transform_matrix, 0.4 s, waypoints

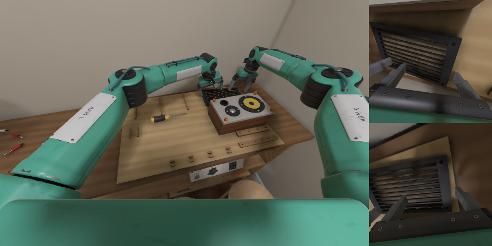R 800 -346 66, -2 19 -98, 15 -97 -19, 110. L 763 -166 82, 26 -28 -93, -6 95 -30, 110. Base. Head 0 50. Camera 134 -2 540, 63 0 -77, 0 -100 0
right matrix: 0.989 0.148 -0.018 0.800 0.149 -0.970 0.194 -0.346 0.011 -0.194 -0.981 0.066; gripper: 0.110
left matrix: -0.964 -0.057 0.262 0.763 -0.131 0.952 -0.275 -0.166 -0.234 -0.299 -0.925 0.082; gripper: 0.110
base: 0.000 0.000 0.000
head: -0.002 0.881

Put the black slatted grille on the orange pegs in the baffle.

right matrix: 0.989 0.148 -0.018 0.799 0.149 -0.970 0.193 -0.345 0.012 -0.194 -0.981 0.055
left matrix: -0.962 -0.060 0.267 0.763 -0.134 0.954 -0.269 -0.164 -0.238 -0.295 -0.925 0.071
